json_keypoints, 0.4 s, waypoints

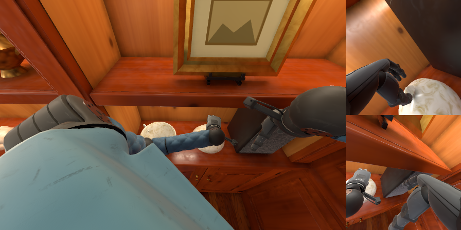R 433 22 359, 0 -1 -100, 100 0 0, 96, tips 17 -13 122, 29 106 123, 6 107 125, -18 107 121. L 534 205 126, 29 17 -94, -81 -47 -34, 46, tips 17 -17 123, 26 -79 125, 6 -80 125, -16 -80 121. Camera 87 71 673, 46 49 -73, 73 -69 0
{"right": {"points": [432.4, 22.3, 478.7, 374.7, 21.7, 358.5, 490.7, 21.7, 358.8], "thumb": [16.8, -12.7, 121.9], "index": [29.1, 106.0, 123.5], "middle": [5.6, 107.0, 124.6], "ring": [-18.0, 106.8, 121.1]}, "left": {"points": [498.3, 183.7, 238.9, 506.9, 189.1, 114.9, 560.4, 220.0, 137.4], "thumb": [17.1, -17.1, 123.4], "index": [26.4, -78.6, 125.0], "middle": [5.6, -80.1, 124.7], "ring": [-15.6, -80.3, 121.1]}}

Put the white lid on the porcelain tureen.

{"right": {"points": [432.4, 21.6, 478.9, 374.8, 21.2, 358.7, 490.8, 21.1, 359.1]}, "left": {"points": [498.2, 184.3, 213.2, 506.2, 189.6, 88.7, 562.0, 221.6, 112.6], "thumb": [16.6, -14.8, 123.4], "index": [26.6, -79.5, 124.9], "middle": [5.6, -79.1, 124.7], "ring": [-15.7, -79.7, 121.1]}}
